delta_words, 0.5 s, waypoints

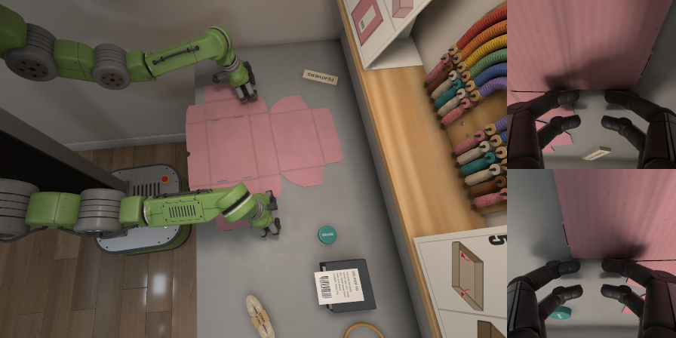R 37 790 139, 36 93 5, -14 0 99, 25, tips 18 -21 131, 18 20 131, -18 20 130, -18 -20 130. L -30 791 608, 37 93 5, -13 0 99, 30, tips 18 23 132, 18 -23 132, -18 -21 131, -18 21 131. Base. Camera 799, -2 94 35, 100 2 0

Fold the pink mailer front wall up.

R left 40 up 38 away 55 tipnear 1 tipleft 9 open 1t500500499i500501499m500500500r500500500 L left 37 up 47 near 44 tipaway 8 cw 17 open 18t500509499i500490499m500490500r500510500 B500500500
